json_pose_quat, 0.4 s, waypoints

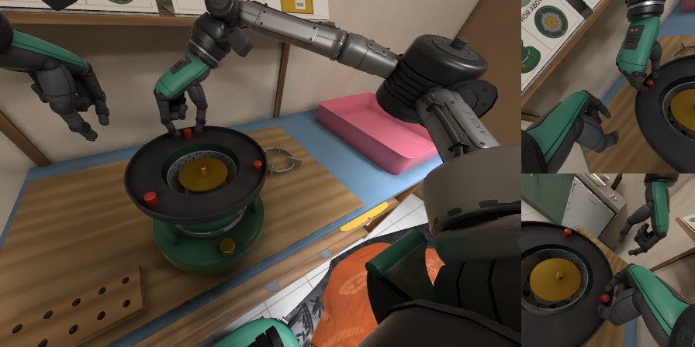R 512 -80 229, 0 1 -100, 0 100 1, 16, tips 15 25 124, 15 68 125, 6 44 74, -10 40 66, -21 40 59. L 499 58 277, 0 0 -100, -94 34 1, 17, tips 15 -25 124, 15 -69 126, 6 -43 74, -10 -40 66, -21 -39 60. Base. Head -29 37. Camera 142 -40 451, 60 -38 -70, -47 -88 7
{"right": {"position": [0.512, -0.080, 0.229], "rotation": [0.001, -0.002, 1.000, 0.003], "gripper": 0.016, "thumb": [0.015, 0.025, 0.124], "index": [0.015, 0.068, 0.125], "middle": [0.006, 0.044, 0.074], "ring": [-0.010, 0.040, 0.066], "little": [-0.021, 0.040, 0.059]}, "left": {"position": [0.499, 0.058, 0.277], "rotation": [0.001, 0.573, -0.819, -0.003], "gripper": 0.017, "thumb": [0.015, -0.025, 0.124], "index": [0.015, -0.069, 0.126], "middle": [0.006, -0.043, 0.074], "ring": [-0.010, -0.040, 0.066], "little": [-0.021, -0.039, 0.060]}, "base": [0.000, 0.000, 0.000], "head": [-0.500, 0.649]}

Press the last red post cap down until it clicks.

{"right": {"gripper": 0.006, "thumb": [0.015, 0.033, 0.124], "index": [0.015, 0.061, 0.126]}, "left": {"position": [0.499, 0.058, 0.276], "thumb": [0.015, -0.024, 0.124], "index": [0.015, -0.069, 0.125]}}
